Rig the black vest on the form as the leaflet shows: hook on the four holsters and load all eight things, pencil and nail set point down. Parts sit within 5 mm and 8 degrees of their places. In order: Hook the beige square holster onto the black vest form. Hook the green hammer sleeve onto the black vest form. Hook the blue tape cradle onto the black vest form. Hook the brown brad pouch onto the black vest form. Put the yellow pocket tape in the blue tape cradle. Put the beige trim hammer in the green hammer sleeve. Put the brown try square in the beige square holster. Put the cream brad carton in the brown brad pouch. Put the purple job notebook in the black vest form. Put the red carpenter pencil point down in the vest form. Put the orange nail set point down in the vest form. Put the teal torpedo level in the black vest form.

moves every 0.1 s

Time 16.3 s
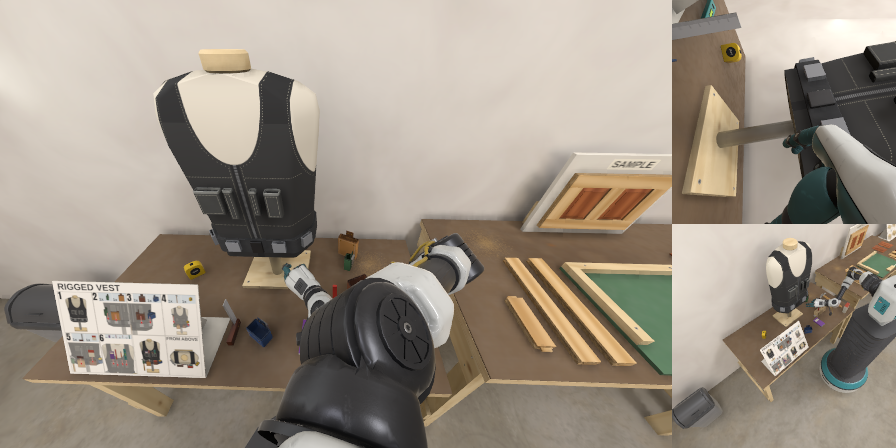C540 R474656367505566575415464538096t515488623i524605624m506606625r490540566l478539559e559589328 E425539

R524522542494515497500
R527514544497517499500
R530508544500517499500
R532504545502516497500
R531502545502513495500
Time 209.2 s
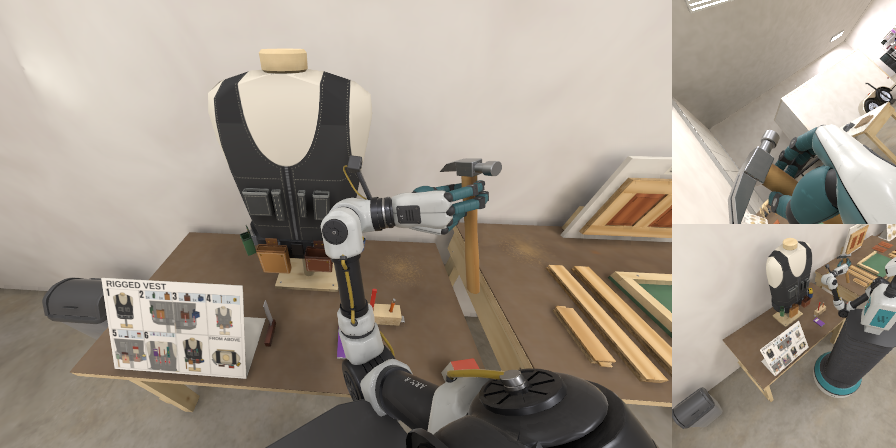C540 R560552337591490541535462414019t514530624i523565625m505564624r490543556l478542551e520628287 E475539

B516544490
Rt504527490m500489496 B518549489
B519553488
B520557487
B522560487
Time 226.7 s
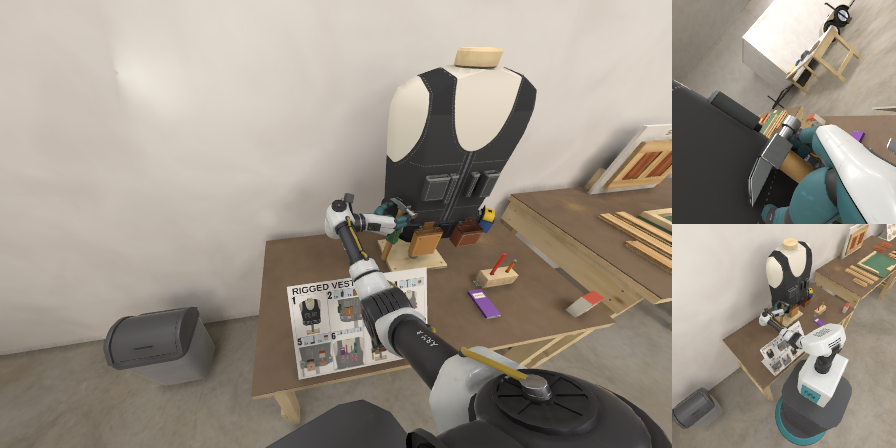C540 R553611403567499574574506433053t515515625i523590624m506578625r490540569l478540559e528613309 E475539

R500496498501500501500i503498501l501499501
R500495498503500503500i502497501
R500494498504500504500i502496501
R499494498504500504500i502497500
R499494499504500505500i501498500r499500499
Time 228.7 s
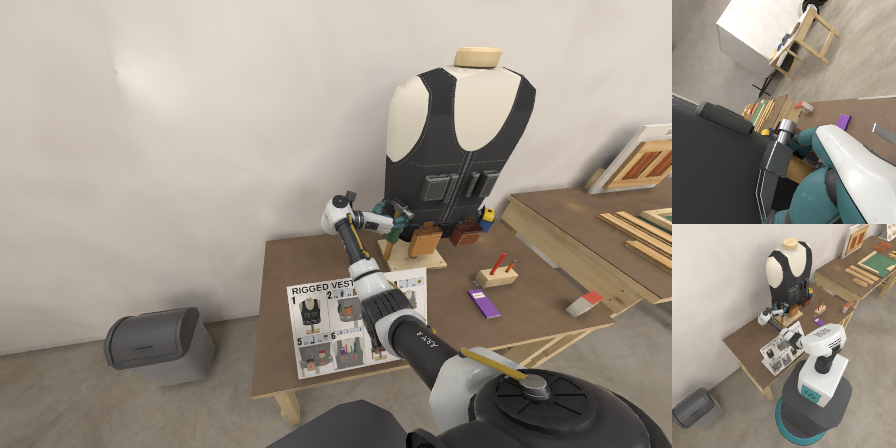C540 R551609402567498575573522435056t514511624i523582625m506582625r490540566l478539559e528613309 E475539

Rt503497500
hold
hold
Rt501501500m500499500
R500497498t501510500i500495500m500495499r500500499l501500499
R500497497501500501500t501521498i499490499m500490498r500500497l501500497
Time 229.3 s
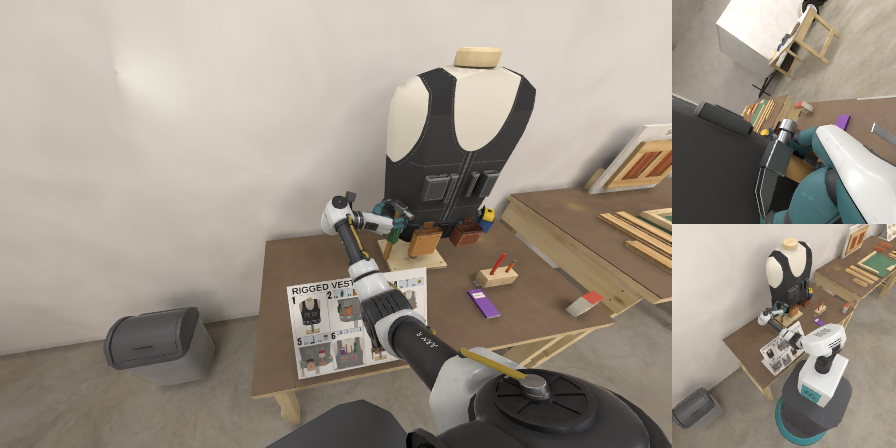C540 R550609401567498575573523435054t515512624i523582625m506580625r490540566l479539560e528614309 E475539

R501498496t502528495i499486498m500488497
R501499495501500501500t502514497i500492499m500494499r500500497l501500497
R500499495501500501500t501506499i501492500m500493500r500500497
R499499494501500501500t500497501m500496501r500500497l500500498
R498499494t500496502i501497500r500500497l500500498
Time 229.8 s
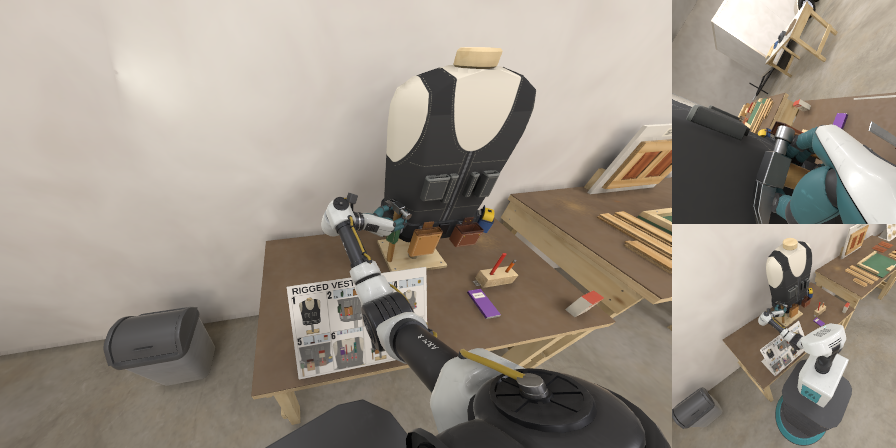C540 R551610400567498575572526436019t515533622i523568625m506567624r490540561l479539555e529615307 E475539

R497499494t500496502m500499501r500500497l500500498
R497500495i501499500r500501498l500501498
R496500495t500498501r500502500l500501500
R496500495r500501501l500500501
Rt500498501r500500502l500500502
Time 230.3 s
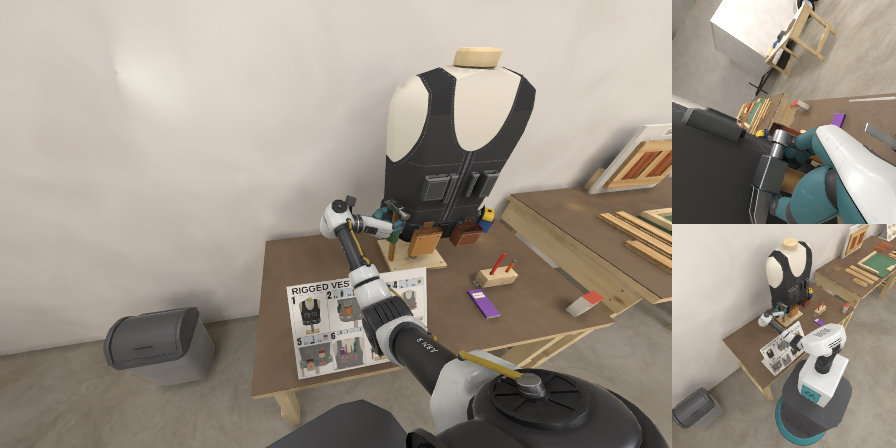C540 R550611398567498575572526436024t515529624i524567625m506568625r490541559l479540554e528616306 E475539

Rt500499500r500500503l500499502
Rt500499500i500500501l501499502
Rr500500502l501500502
Ri500501500r500500502l500500502
Rt500496500i500504500m500502500
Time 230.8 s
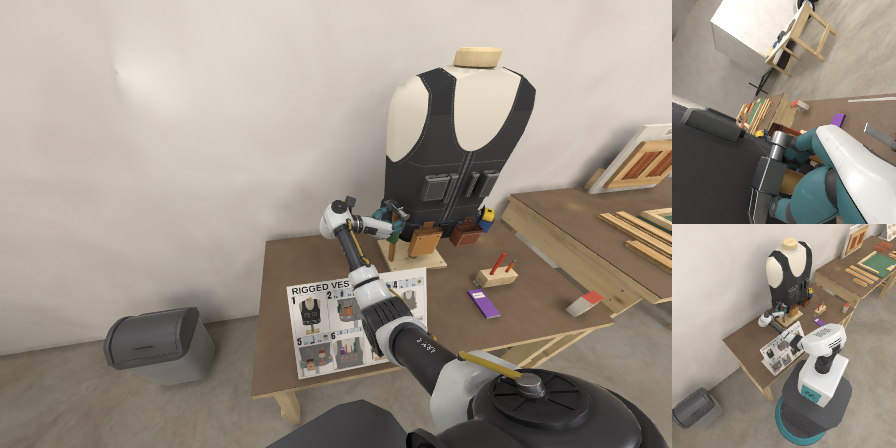C540 R550611398567498575572526436025t515527624i523567625m506568626r490541563l479540557e528616306 E475539

Rt500490500i500510500m500508500r500500502l500500502
Rt501487500i501513500m500512499
Rt502488500i501511500m500510500r500500502
Rt503490500i501508500r500499501l500500501
Rt503492500
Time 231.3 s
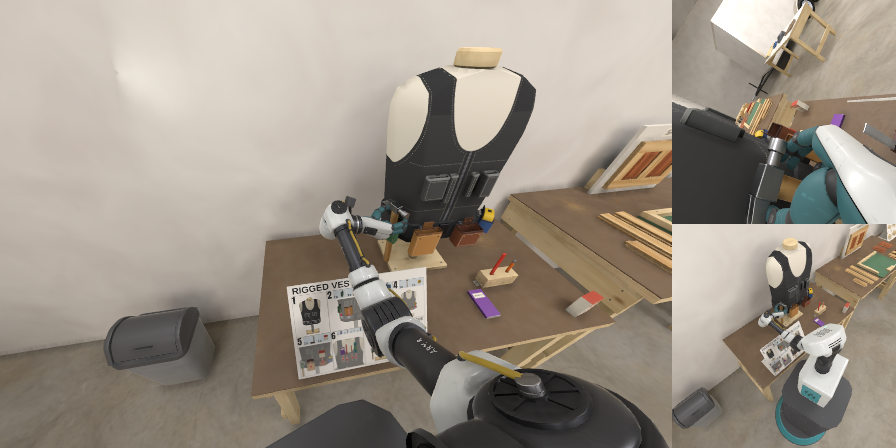C540 R549611398567499575572525436052t512514624i524582625m506581625r490541566l479539559e528616306 E475539

Rt504493501
Rt505495501i500501500
R499500498i500499500
R499502498t506497500i500498500
R499504498
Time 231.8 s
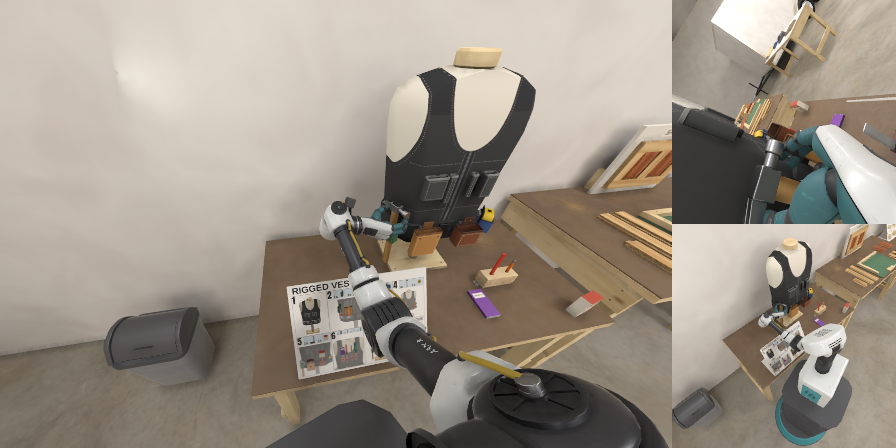C540 R550612398567499575572525436056t514511625i524583625m506581626r490540566l478539560e528617306 E475539

R498504498
R498505498t505498500
R498504497
R499504497t505498500
R499503497
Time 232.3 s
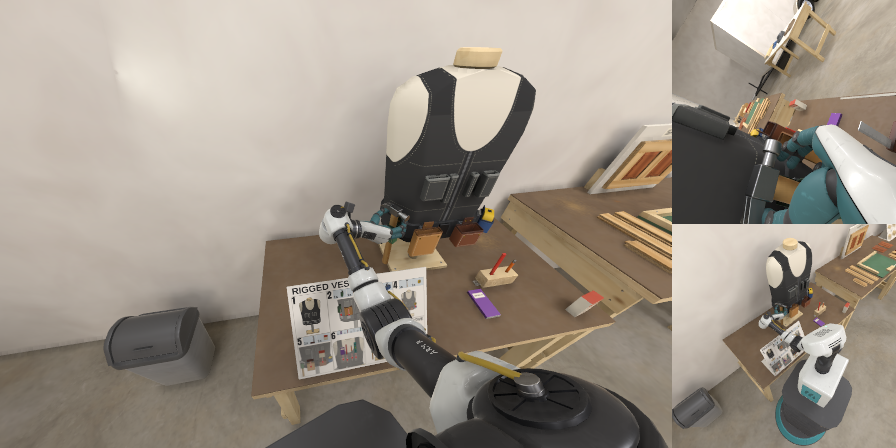C540 R549616397567499575572525436055t515511624i524582625m506581626r490540566l478539560e528617305 E475539

R499501498t504498500
Rt504498500
hold
Rt503498500
hold
Rt503498500
R499497498499500499500
R500497498498500498500
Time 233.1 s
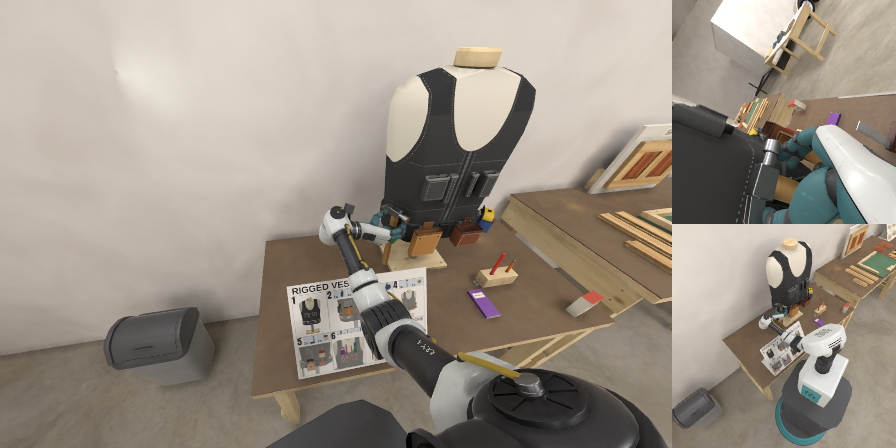C540 R549617397567499575573524436054t515512624i524582625m506581626r490540566l478539560e527617305 E475539

R500497498498499498500
R500497498499497498500
R501498497500496499500i500499500
R501498496500495500500
R501498497500495500500
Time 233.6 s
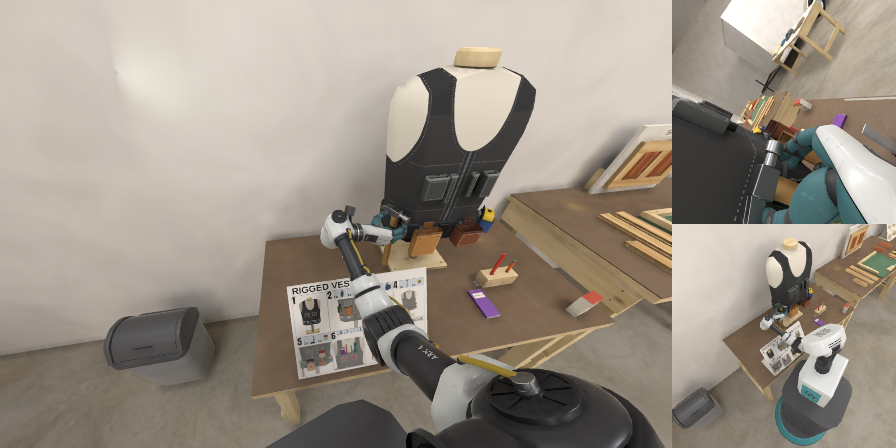C540 R549617397563499578576521439054t515512624i524581625m506581626r490540566l478539560e529620302 E475539

R501499497501495500500
R501498497501495500500t503499501
R500498497500495500500
R500498497500495499500
hold
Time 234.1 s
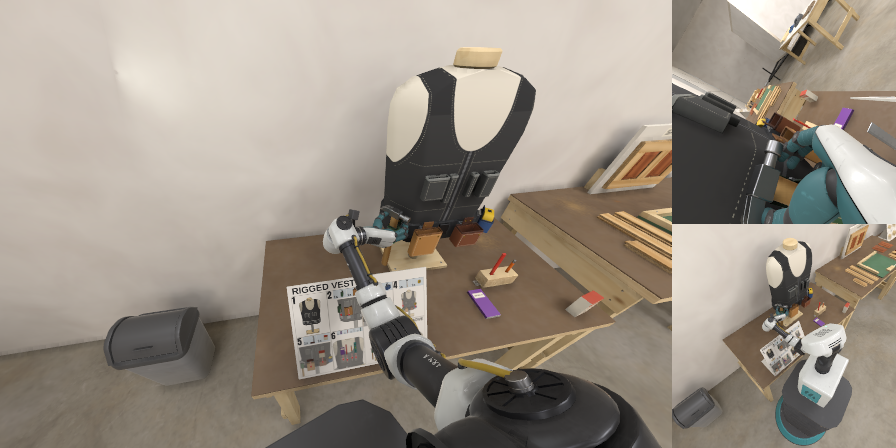C540 R550617396555499583582521446054t515512625i524581625m506581626r490540566l478539560e533624298 E475539

hold
Rt502500500
hold
R500498498t502500499
hold
R500501498
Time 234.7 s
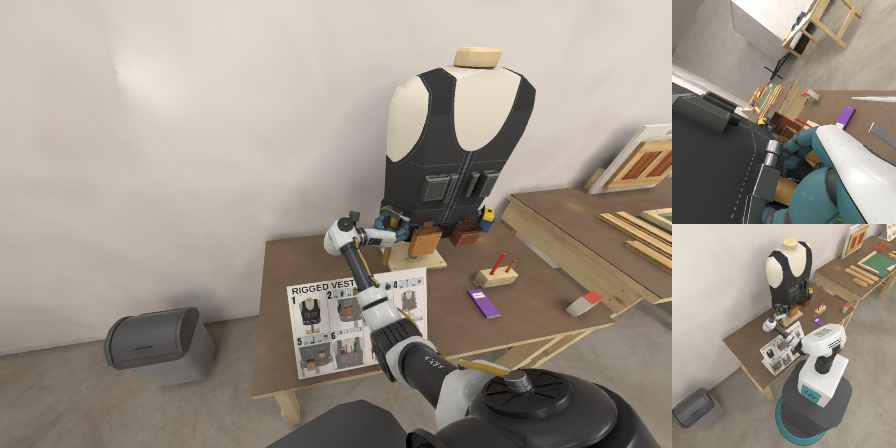C540 R550618396555498584582520447054t515512624i524581625m506581626r490540566l478539560e533624298 E475539

R500504498
R500507498
R499507498
R499507499
R500507498
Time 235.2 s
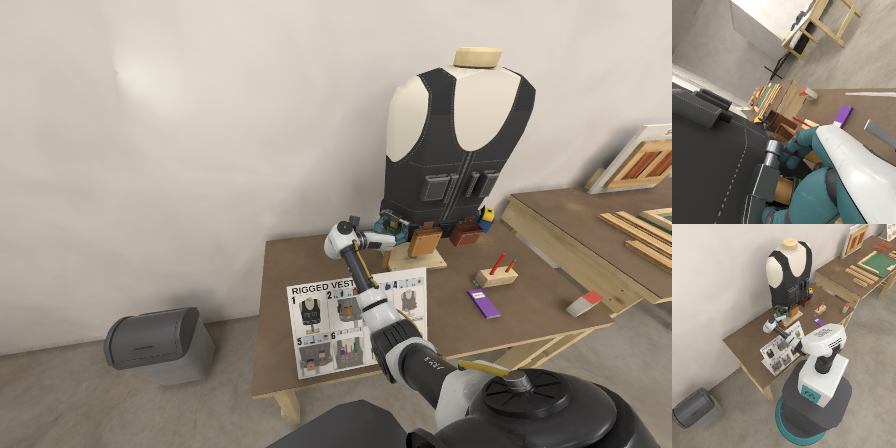C540 R550622396555498584582520447054t515512624i524581625m506581626r490540566l478539560e533624297 E475539

R500506498t502500501
R500505498
hold
Rt502499500
hold
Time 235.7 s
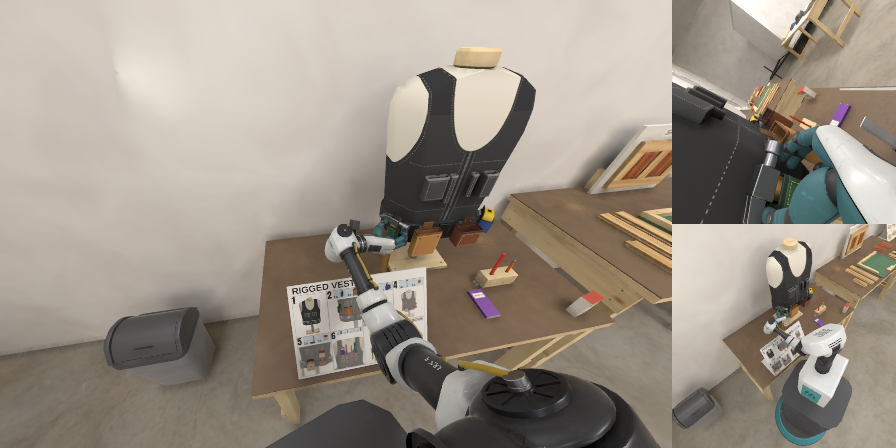C540 R550625396555498584582520447053t515512625i524581625m506581626r490540566l478539560e533624297 E475539

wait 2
R499498499
R498499499
R498499499
R499499499
hold
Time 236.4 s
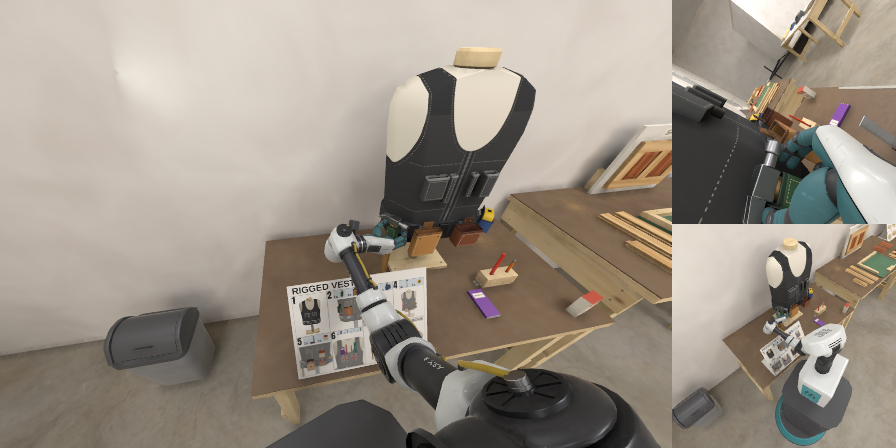C540 R550626397555498584582520447054t515512625i524581625m506581626r490540566l478539560e533624297 E475539

R499498498
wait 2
R499498498
R499499498
R499500498
R499500498
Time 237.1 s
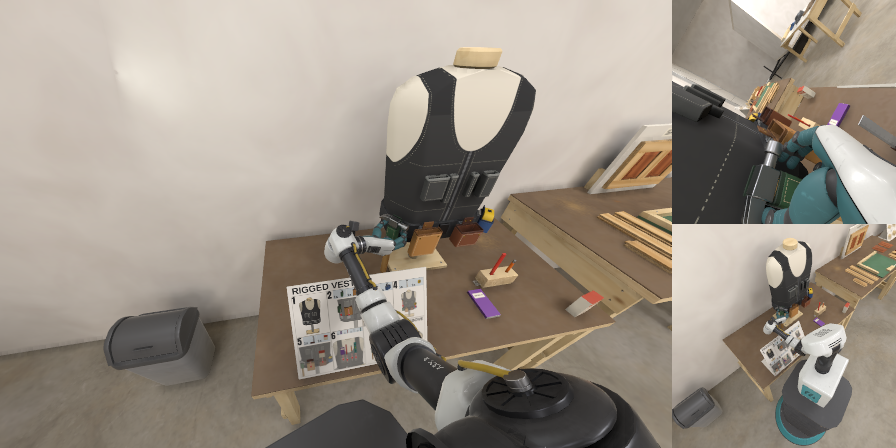C540 R550627397555498584582520447054t515512625i524581625m506581626r490540566l478539560e533624297 E475539

R499500498
R500501499t502499500
R500501499t502499499
R499501498
R495500493
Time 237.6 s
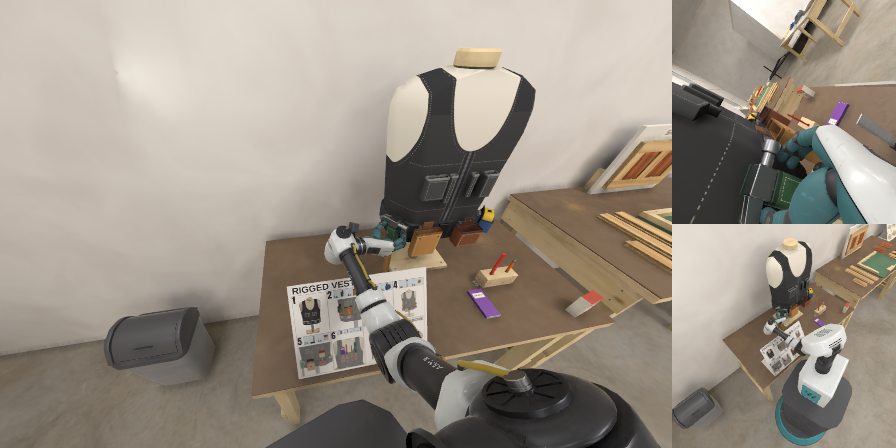C540 R550628396555498584582520447054t517512624i524581625m506581626r490540566l478539560e533624297 E475539

R492499487
R489499483t499501501
R489499483t498501501
R493499488
hold
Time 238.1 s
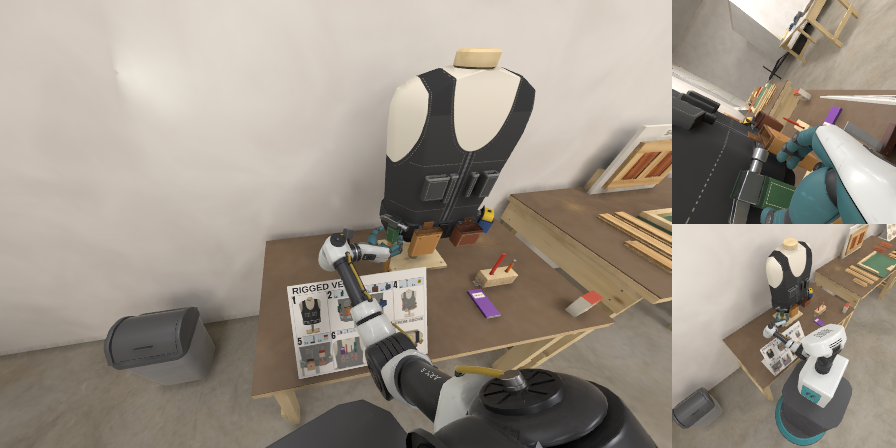C540 R546628390555498584582521447054t515512625i524581625m506581626r490540566l478539560e530628292 E475539

hold
hold
hold
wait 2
R498498498
hold
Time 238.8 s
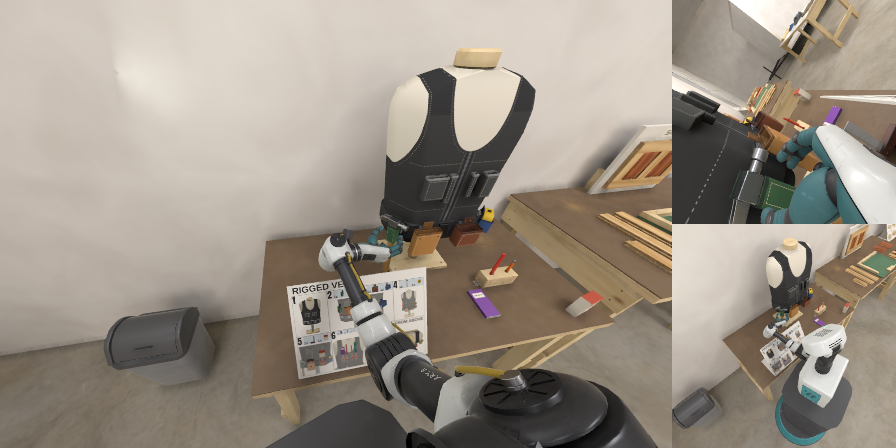C540 R546628390555498584582521447054t515512625i524581625m506581626r490540566l478539560e530628292 E475539

hold
R500498499
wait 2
Rt500499500i499501500
Rt500494501i498508501m499489495
Rt500486501i495516501m499473481
Rt500480499i494517500m500467463
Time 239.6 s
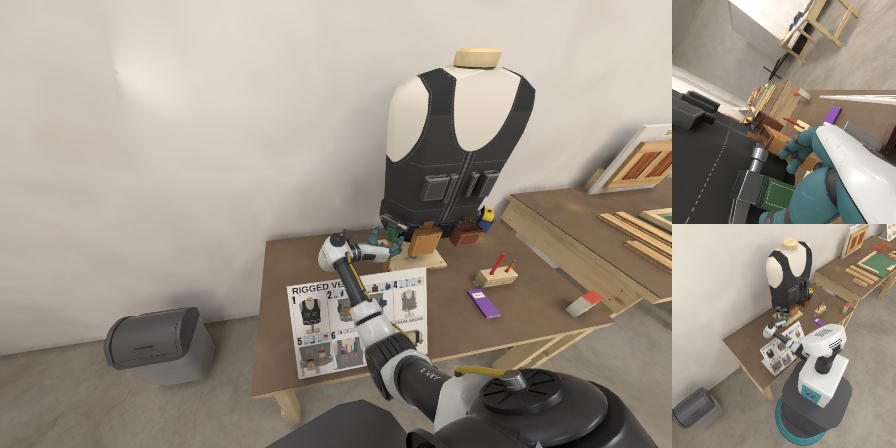C540 R546628390555498584582521447058t515505626i521591627m505566618r490540566l478539560e530627292 E475539

Rt500483497i494515497m501477460
hold
Rm501497490
Rm500499494
Rt500499500m500500496
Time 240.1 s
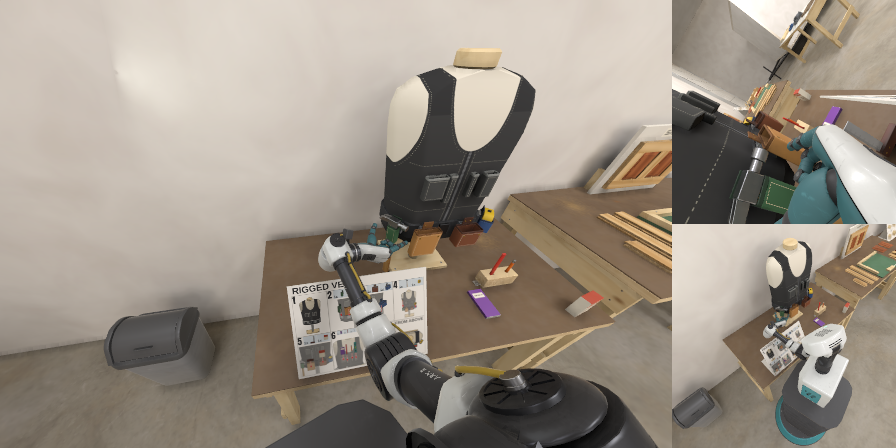C540 R546628390555498584582521447071t515488623i516605624m506543577r490540566l478539560e530627292 E475539

hold
hold
hold
R500488493499501499500
R501477488497503496500
R503463486496503493500
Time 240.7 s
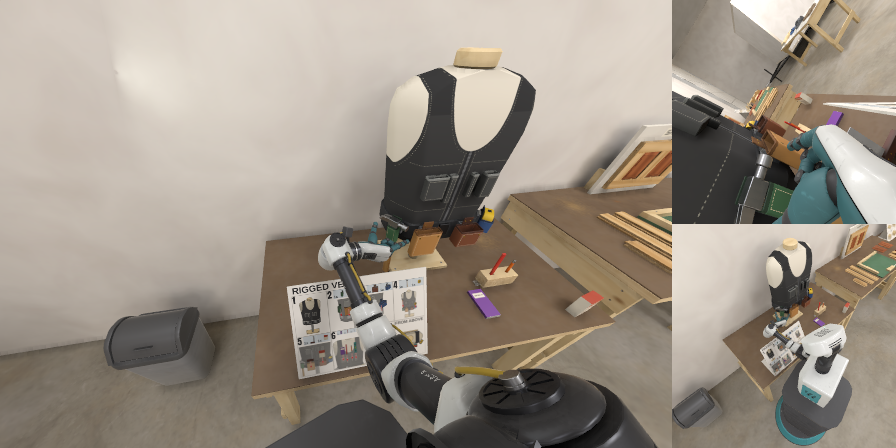C540 R546624388556499583582517445072t515488623i516606624m506543575r490540566l478539560e530628290 E475539

R503454488495502491500
R503448492495499488500
R503446496495497486500
R503448499495496486500
R502451501496495487500
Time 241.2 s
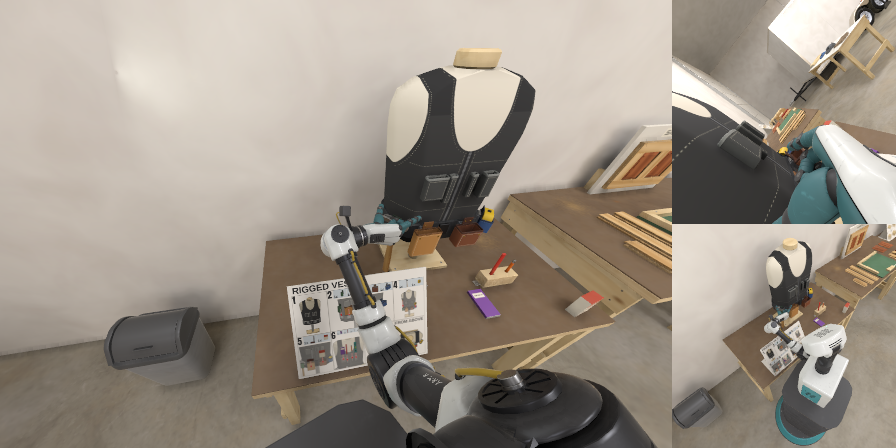C540 R548599385553495584584495446072t515488623i516606624m506543575r490540566l478539560e532629289 E475539

R502458502497495488500
R501467501498496490500
R500481500499497494500
hold
R499498499
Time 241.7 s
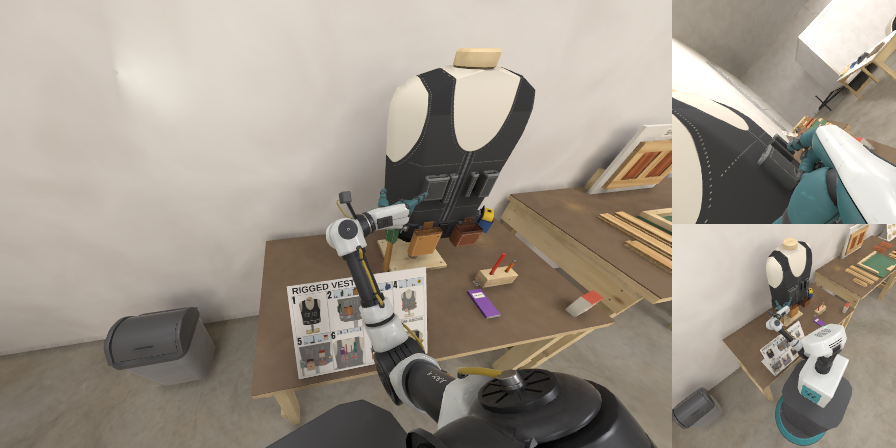C540 R548585386547492588586481452072t515488623i516606624m506543575r490540566l478539560e535629290 E475539

hold
hold
B499498498
B495494490
B489487480
B483481470
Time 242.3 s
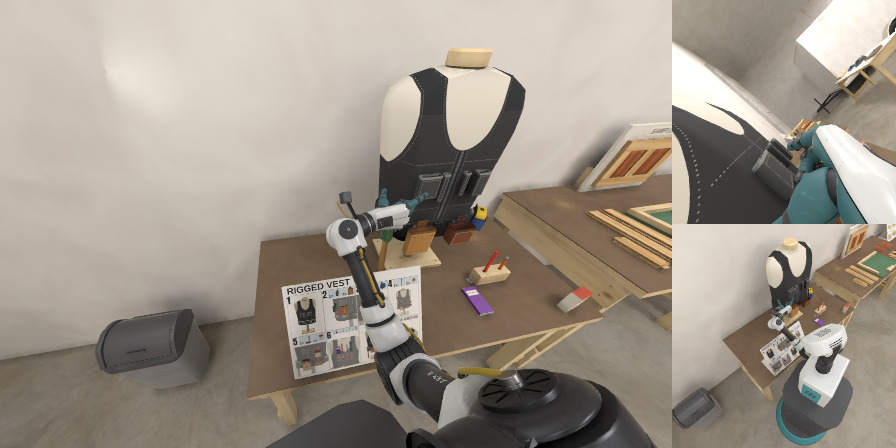C540 R549585386547492588586481452072t515488623i516606624m506543575r490540566l478539560e537629290 E475539

B479475461
B475471455
B473469451
B472469449
B472469450
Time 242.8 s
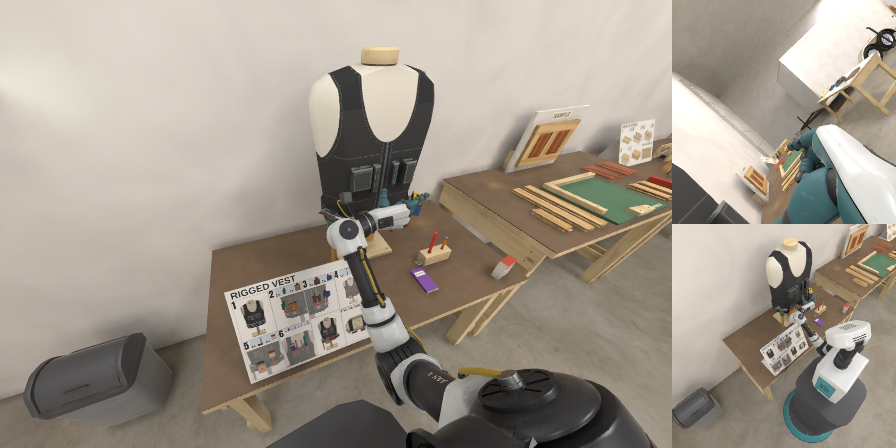C540 R548585386547492588586482452072t515488623i516606624m506543575r490540566l478539560e534629290 E475539

B474470453
B478475459
B481479465
B487484475
B492490486
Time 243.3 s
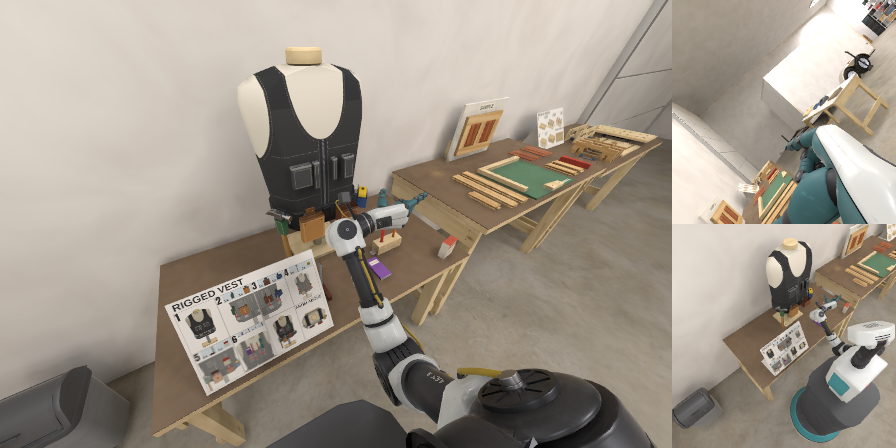C540 R547585386547492588586482452072t515488623i516606624m506543575r490540566l478539560e533629290 E475539

hold
hold
hold
hold
hold
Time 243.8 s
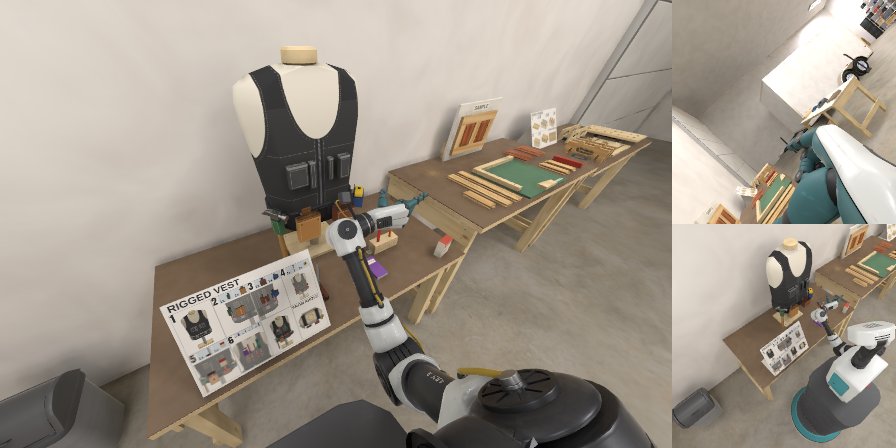C540 R548585386547492588586481452072t515488623i516606624m506543575r490540566l478539560e535629290 E475539

hold
hold
hold
hold
hold
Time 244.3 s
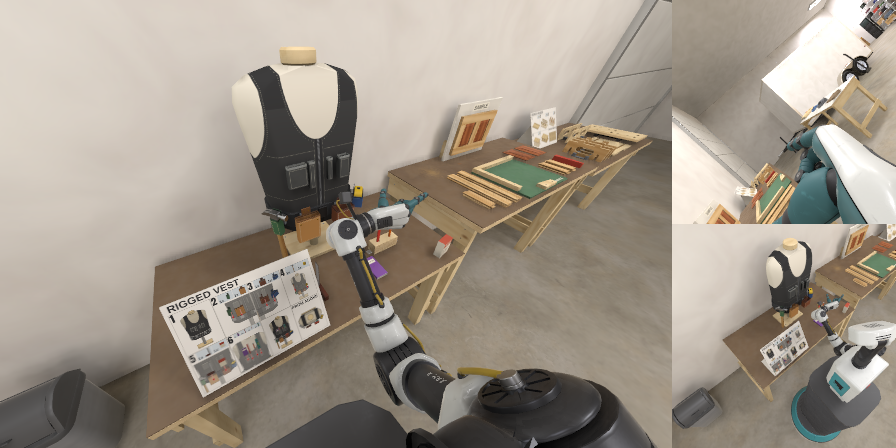C540 R548585386547492588586481452072t515488623i516606624m506543575r490540566l478539560e535629290 E475539

R497503500501497498500t500506501i499497501
R495509501502493495500t500517502i499489502
R492515502502489492500t500516501i500489501
R490518502503487490500t500512500i500487500
R489520503503485490500t500511500i500490500
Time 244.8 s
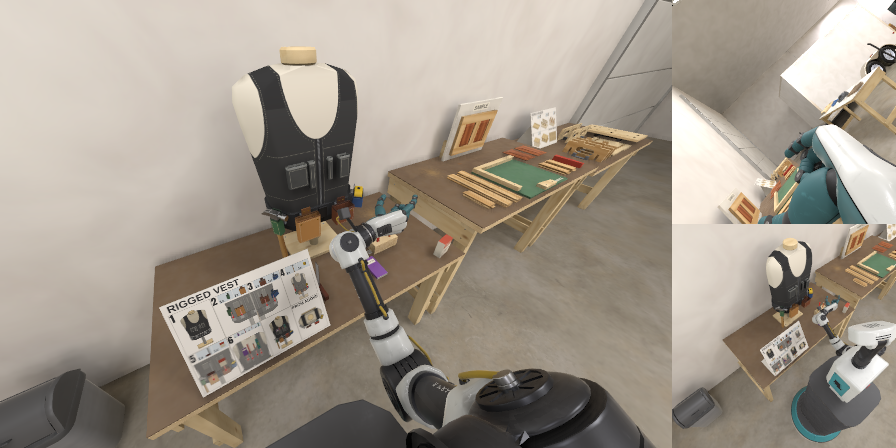C540 R545591388533485593589474464047t515505624i515592625m506543575r490540566l478539560e538632284 E475539

R488521503503484490500t500507500i500488500
R488521503503483490500t500506500i500495500
R489521503503483490500i500496500
R489520503503483490500t500502500i500497500
R489520503502483491500t501511499i501487499m500500497r500500498l501500498
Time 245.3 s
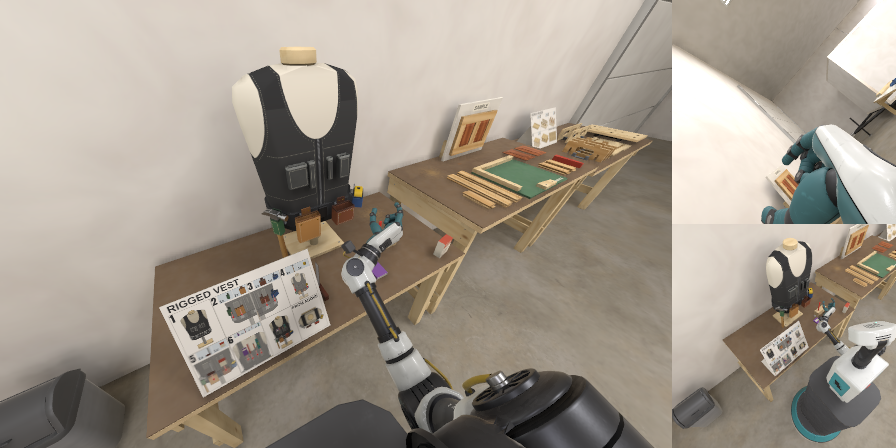C540 R538603390501476597590459489033t515514624i515581625m506543575r490540566l478539560e547635275 E475539

R489520503502482491500t500504500i500495500m500500499r499500500l501500500
R490519504502482492500t500498500i500502500m500500501
R490518504501482492500r500500501
R490517503500482493500m500500501
R490517503500482493500
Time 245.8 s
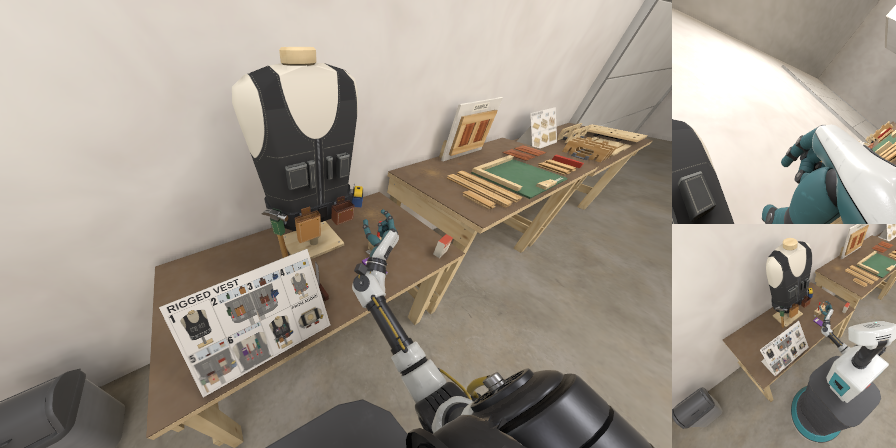C540 R531613393467476591583446516031t515515624i515579625m506543575r490540566l479539559e554635271 E475539

R489517503499481493500
R489516503497482493500
R489515503496482494500
R489515503495482494500
R489514503494483493500
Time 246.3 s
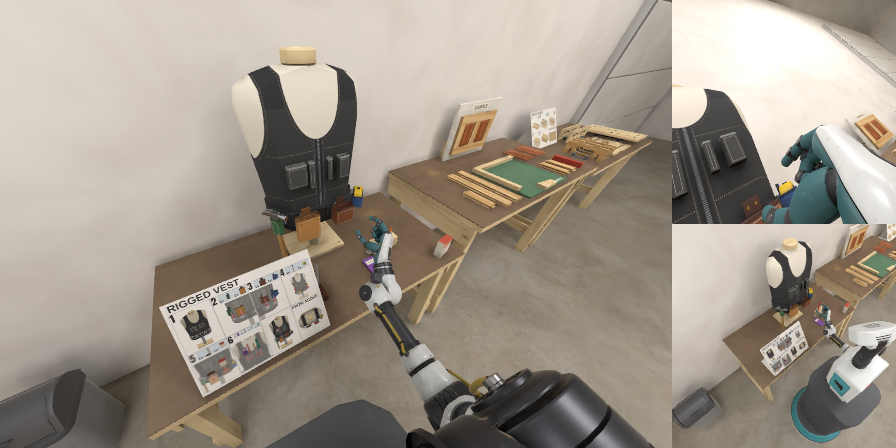C540 R524623394436486576566439544031t515514624i515579625m506543575r490540566l479539559e558634272 E475539

R489513503494484493500
R488512502493484493500
R487512502492486493500
R488511502492487492500
R488510501492488492500
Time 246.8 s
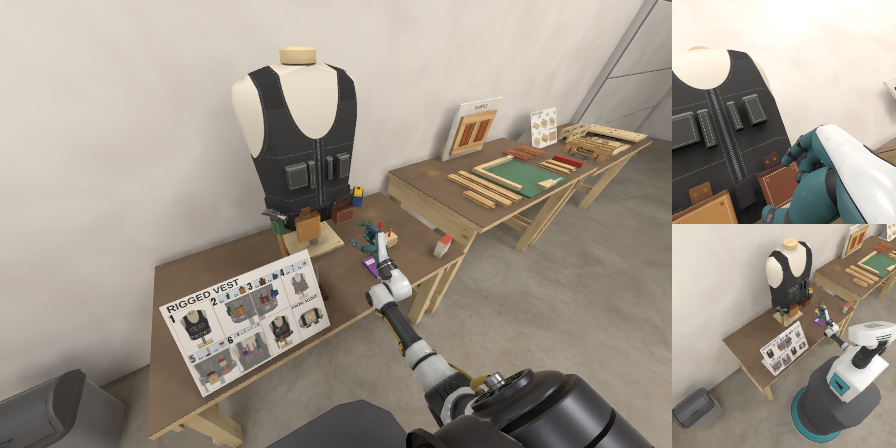C540 R518631395418505557542439567031t515514624i515579625m506543575r490540566l479539559e559633275 E475539

R488509501492488492500
R487509501492488491500
R486508501492488490500
R486508500492488490500
R485508500492488490500
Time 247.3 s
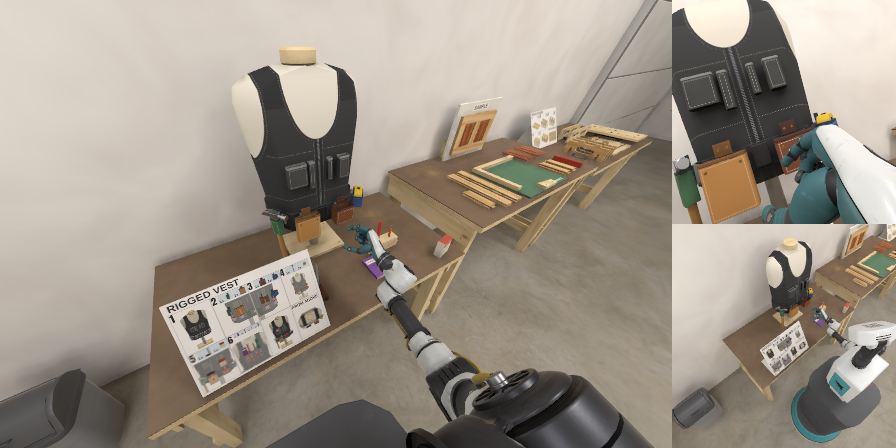C540 R511638395411526536517445582031t515514624i515579625m506543575r490540566l479539559e560630282 E475539

R485507501492487489500
R485507501492487488500
R485506500492487488500
R485506500491487488500
R485505500491487487500
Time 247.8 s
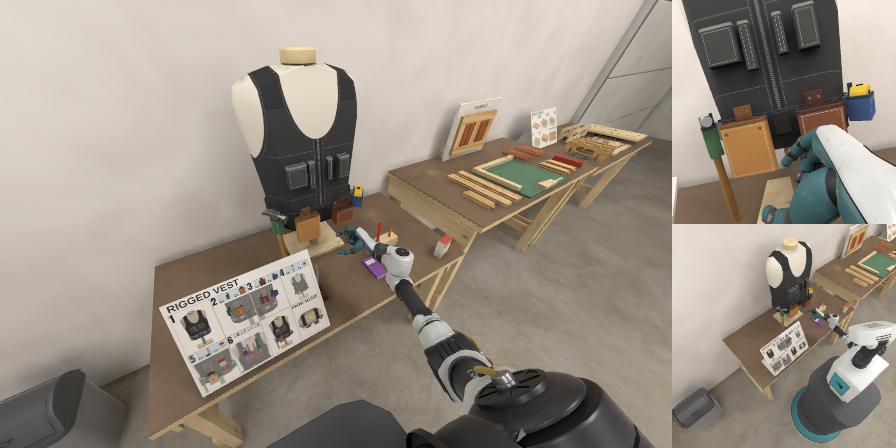C540 R503643395413548511488458590031t515514624i515579625m506543575r490540566l479539559e561625292 E475539

R485505499491487486500
R485504499491488486500
R486504499492489486500
R487504498492490485500
R487505498492490485500
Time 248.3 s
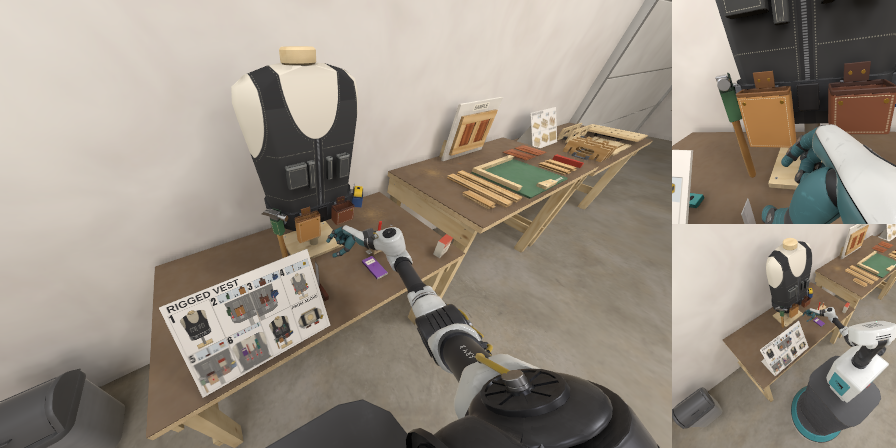C540 R496648394428568485461479590031t515514624i515579625m506543575r490540566l479539559e556617304 E475539

R489504498493491487500
R491502498494493489500
R493502497496495490500
R495501497497496492500
hold
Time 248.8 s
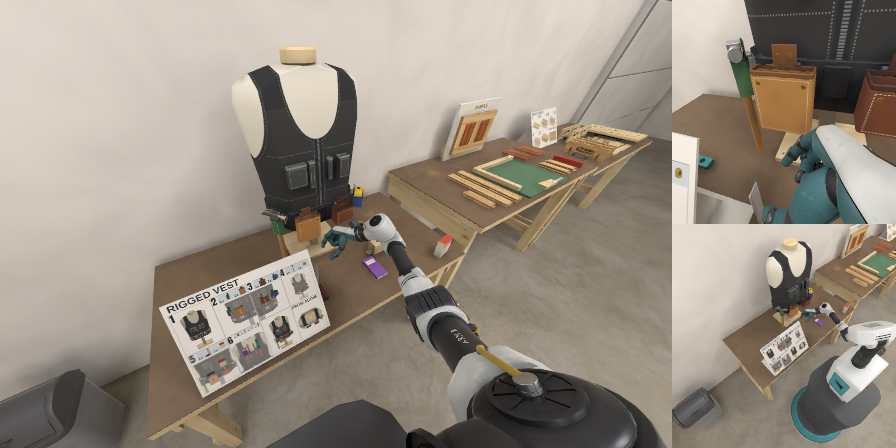C540 R493651392445578470448496585031t515514624i515579625m506543575r490540566l479539559e551612311 E475539

hold
hold
R492508495t500505500i500495500
R484518491501500500500
R480524488i500497500
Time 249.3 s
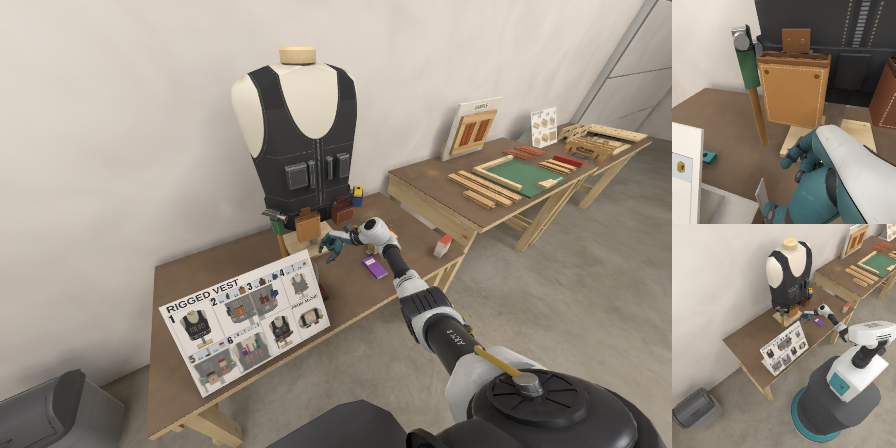C540 R489656390446578470448497585025t515518624i515575625m506543574r490540566l479539559e549613310 E475539

R481524488t501512498i501490498m500500498r500501498l500500499
R485520490500500500500t500504499i500495499m500500499r500501500l500499500
R489514492t500498500i500502500m500500501r500500501
R494506495i499505501m500500501l500500501
hold
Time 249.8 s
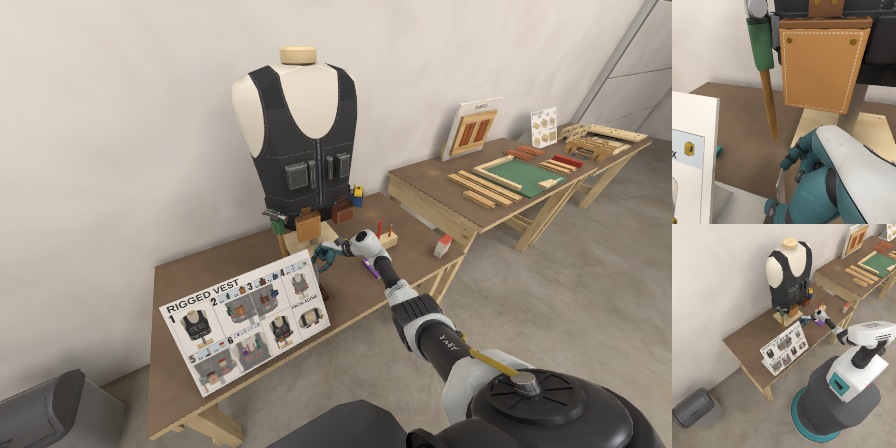C540 R483665387446578469447497585023t515520624i515574625m506543574r490540566l479539560e544616308 E475539

R500498499
hold
hold
hold
hold
R500498499
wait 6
Rt500504500i500496500
hold
Rt500504500i500496500
Rt500504500i500496500
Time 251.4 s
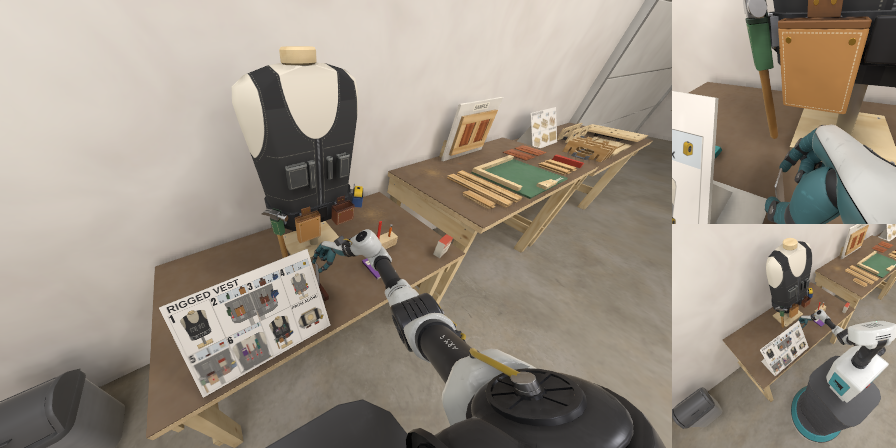C540 R483665387446578470448497585018t515524624i515570625m506543574r490540566l479539560e544616308 E475539

Ri500496500
Rt500503500i500496500
Rt500503500i500496500
Rt500503500i500496500
Rt500503500i500498500
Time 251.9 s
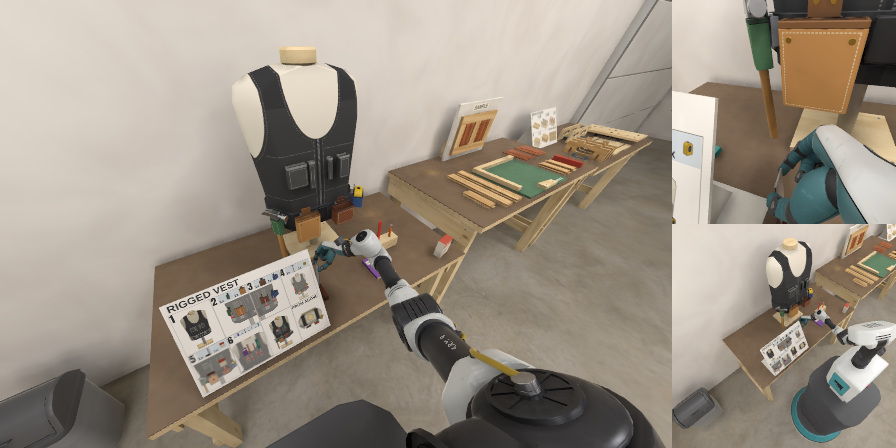C540 R483665387446578470448497585011t516528624i515565626m506543574r490540566l479539560e544616308 E475539

Rt500501500i500501500
Rt500503500i501495499r500500499l500500499
Rt500506499i501491498m500500497r500500497l500500497
Rl501500497
Rt500507498m500500497r500500497
Rm500500497r500500497l501501497
Rm500500497
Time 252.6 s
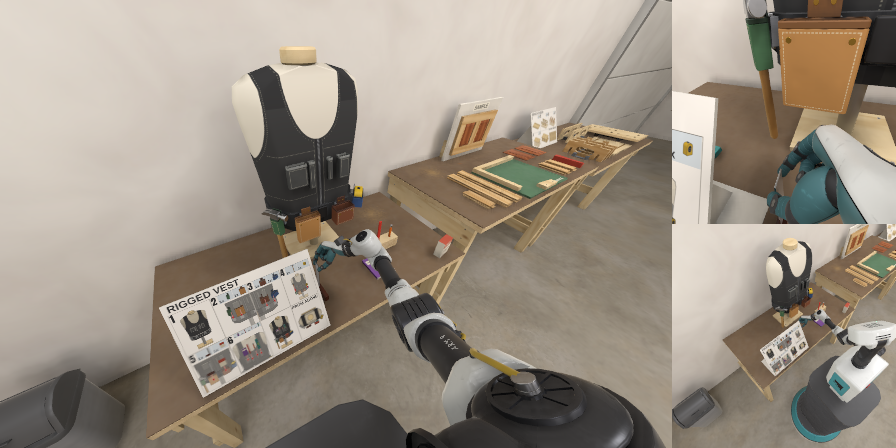C540 R483665387446578470448497585009t515529624i515564625m506543570r490540562l479539556e544616308 E475539

Ri501492498m500500497r500500497l500500498
Rt501509498i501491498m500500497l500500498
Rt501510497i501489497m500500497r500501497l500500498
Rt501511497m500500497l500501498
hold
Rm500501498r499501499l500501499
R500497499
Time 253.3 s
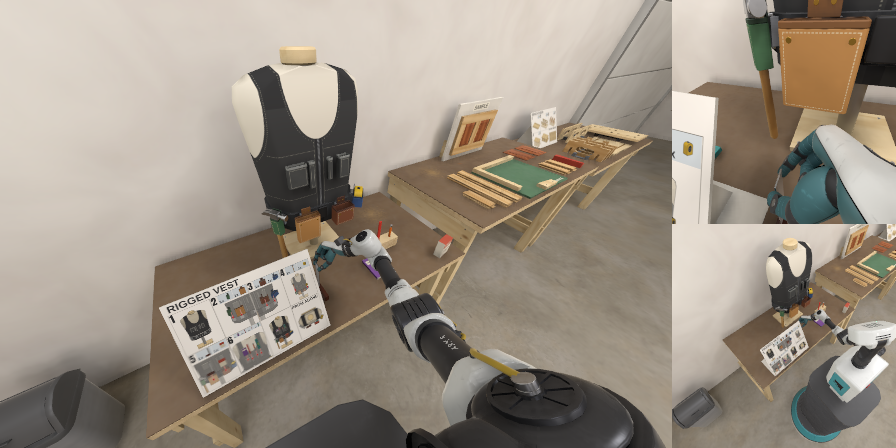C540 R483665387446578470448497585009t515529624i515564626m507544564r490541557l479541552e544616308 E475539

R500495499
R500490499m500501499r500501499l500501499
R500486498
R500483498499500500500
R499483498
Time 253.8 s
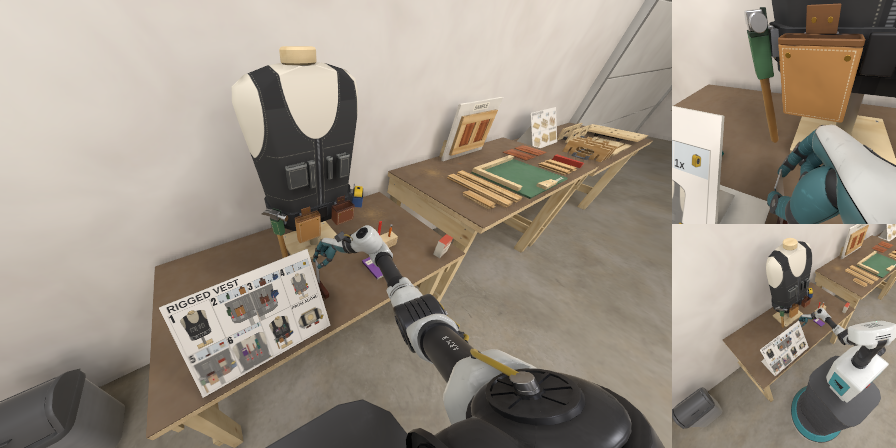C540 R484660387446578469448498585010t515529624i515564626m507545563r490542556l478542551e546616308 E475539

R499487499
hold
hold
hold
R500498500499503503500
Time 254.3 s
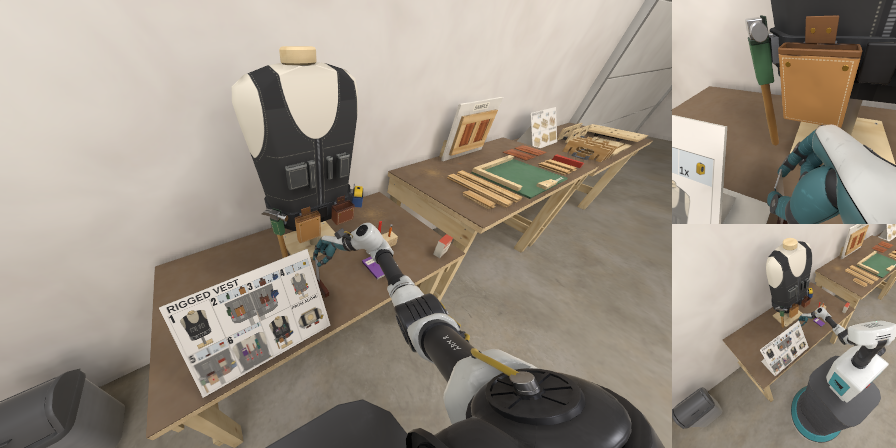C540 R483658387445578469448498585010t515529624i515564626m507545563r490542556l478542551e546616308 E475539

R501498501498506506500
R503498502497509509500
R503497504496511511500
R503498504496512513500
R503499504496513514500
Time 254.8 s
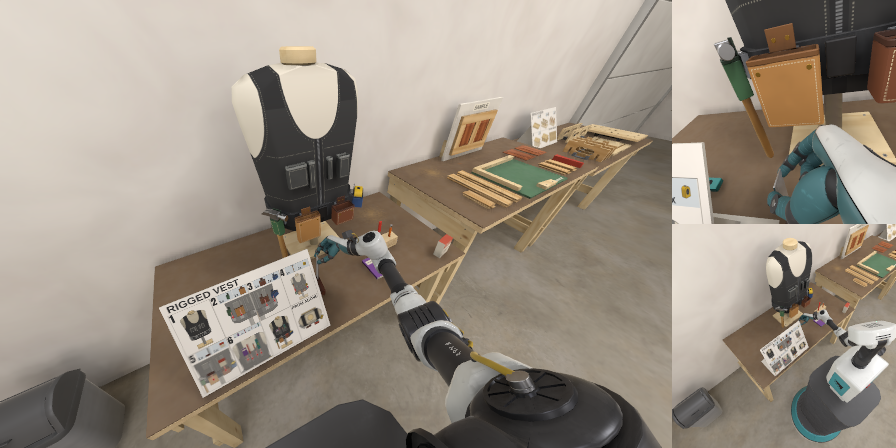C540 R484657390427564476465495593010t515529624i515564626m507545563r490542556l478542551e548618305 E475539

R503500504497514514500
R503499504497514514500
R502499503498514514500
R502499503499514514500
R502499503499514514500
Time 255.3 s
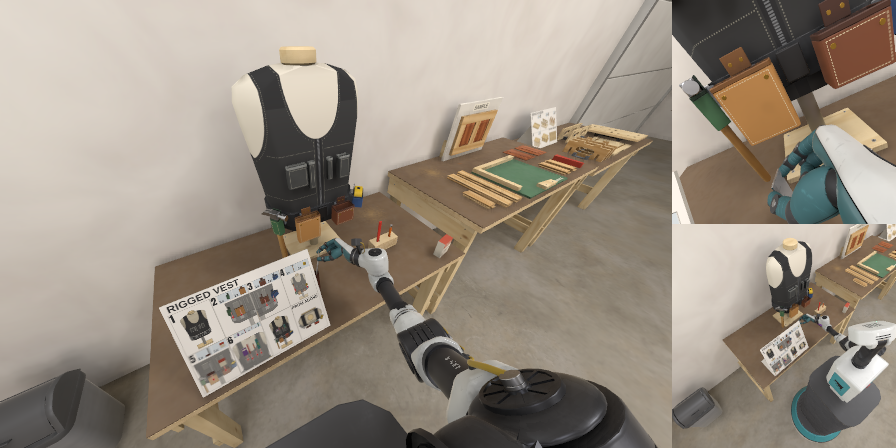C540 R485657393409542494491494599010t515529624i515564626m507545563r490542556l478542551e548624298 E475539

R502498503500514514500
R502498503501514513500
R501499503501514513500
R501498503501515513500
R501497503502516512500
